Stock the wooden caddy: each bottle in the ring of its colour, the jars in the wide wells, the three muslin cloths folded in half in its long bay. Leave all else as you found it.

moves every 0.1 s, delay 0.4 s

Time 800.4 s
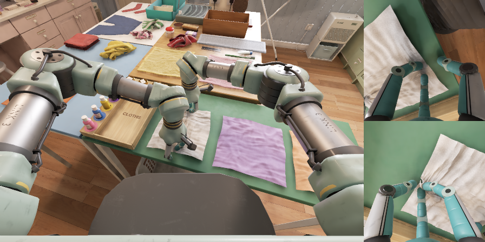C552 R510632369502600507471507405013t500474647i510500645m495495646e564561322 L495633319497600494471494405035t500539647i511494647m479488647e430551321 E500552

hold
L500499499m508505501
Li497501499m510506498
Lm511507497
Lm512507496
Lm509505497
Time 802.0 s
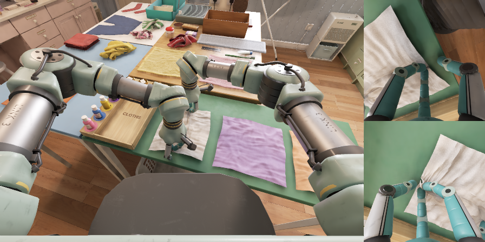C552 R510632369502600507471507405013t500474647i510500645m495495646e564561322 L495632319497600494471493405019t500539647i505498645m493496646e430551321 E500552

R500490499 L500490499
R500491498 L500491499
R500492498 L500492499
R501493498 L501493499
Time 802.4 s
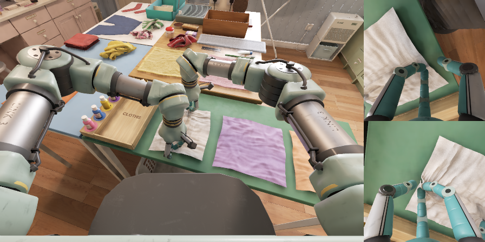C552 R510630369502600507471507405013t500474647i510500645m495495646e565559322 L495630319497600494471493405019t500539647i505498645m493496646e430549321 E500552

R501494499
hold
L500498499
hold
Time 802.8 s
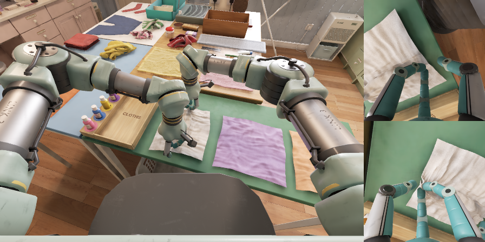C552 R510627369502600507471507405013t500474647i510500645m495495646e565557322 L494627319497600494471493405019t500539647i505498645m493496646e430547321 E500552

hold
L500499498t500493500i523485502m479488501
L501500498t500494500m479487501
L501502497
